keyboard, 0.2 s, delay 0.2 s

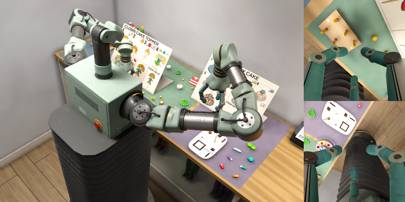R 294 846 911, 0 100 0, -66 0 -75, 53, tips 0 -35 147, 30 17 147, -30 18 146. L -106 1151 1403, 0 100 0, 77 0 64, 58, tips 0 23 147, 20 -12 147, -56 -33 147. Base. Camera 2018, 3 68 73, 100 -4 0

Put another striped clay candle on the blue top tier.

R> x1 L> f13
